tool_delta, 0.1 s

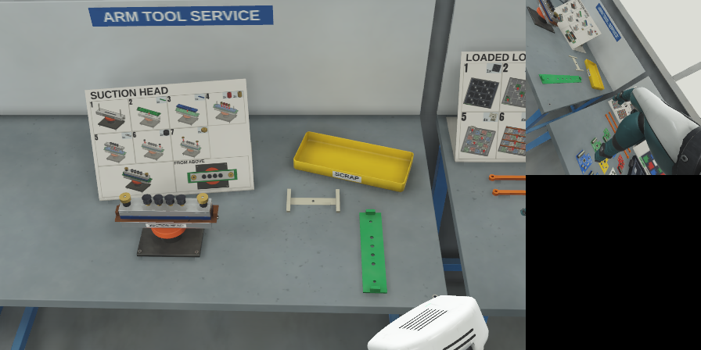R 495 1057 884, 5 94 34, -48 -27 83, 96, tips 15 -12 123, 24 105 124, 6 106 125, -10 40 66, -22 39 60. Base. Camera 1379, -3 70 71, 100 5 0

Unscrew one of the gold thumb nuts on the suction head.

R508507488495498493500t500500500i499500500r500500500l500500500
